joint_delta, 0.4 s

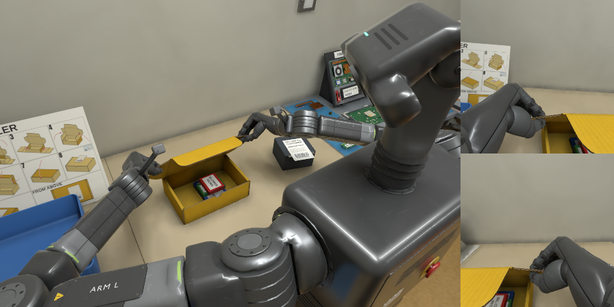R joints 46 47 -55 121 20 -57 100, 515 -103 953, 33 62 -72, 94 -30 17, 1, tips 15 35 123, 20 48 125, 4 55 125, -13 61 121, -27 50 109. L joints 68 67 -81 117 28 -33 106, 522 190 954, 29 -63 -72, -95 -25 -16, 0, tips 15 -35 124, 21 -47 124, 4 -53 126, -12 -60 121, -28 -49 109. Torso joints 291. Base. Camera -134 380 1566, 63 -43 -65, -54 -84 2

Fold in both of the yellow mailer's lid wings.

R458460529524433412603499t501512496i499493497m500495498r500499500l500499500 L441487553539426400650499t502486496i499507497m501506497r500500500l500500500 B500500500
